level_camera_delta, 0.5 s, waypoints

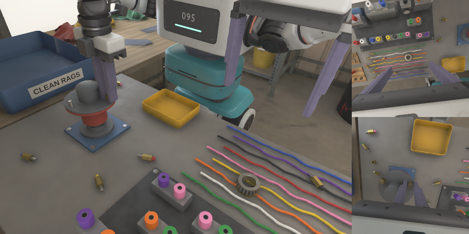R -172 342 527, -1 100 1, 77 1 -63, 23. L 157 208 337, 0 100 0, -77 0 63, 128. Base. Camera 1326, 1 62 79, 100 -2 0

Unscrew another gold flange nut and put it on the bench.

R500500501499628499500 L500500500 B501500500
